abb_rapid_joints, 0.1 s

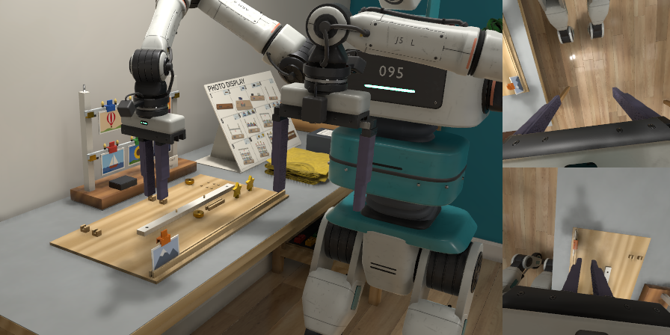R joints -27 128 8 111 -62 61 24, 389 -390 161, -4 0 -100, 1 -100 0, 23. L joints 103 11 -86 85 103 -97 76, 440 -5 262, 0 0 -100, 0 100 0, 128. Torso joints 342. Base. Camera 1202 332 574, -81 -49 -31, -53 85 3
T_ROB_R: MoveAbsJ [-27.3,128.0,8.3,110.7,-62.0,60.6,24.3], vmax, fine, tool0;
T_ROB_R: g_MoveTo 22.9;
T_ROB_L: MoveAbsJ [103.3,10.5,-86.1,85.4,102.6,-97.3,76.1], vmax, fine, tool0;
T_ROB_L: g_MoveTo 128.0;
Set_torso [341.7];
Set_base [0.0,0.0,0.0];

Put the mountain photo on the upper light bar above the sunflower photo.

T_ROB_R: MoveAbsJ [-34.8,132.1,13.1,110.6,-62.5,54.5,28.9], vmax, fine, tool0;
Set_base [-0.1,0.0,0.0];
